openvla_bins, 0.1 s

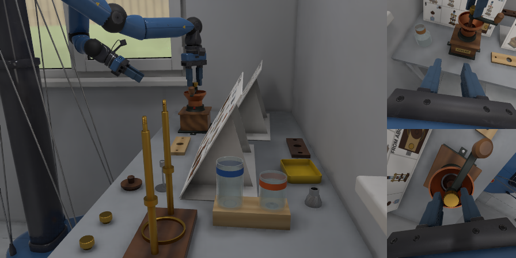R 4 -190 1340, 3 96 29, -85 18 -50, 35. L -231 -222 1388, 83 51 20, -2 38 -92, 38. Base. Camera 397, -3 -96 -28

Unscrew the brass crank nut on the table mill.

128 128 128 129 170 140 95 128 128 128 128 128 128 104 128 128 128
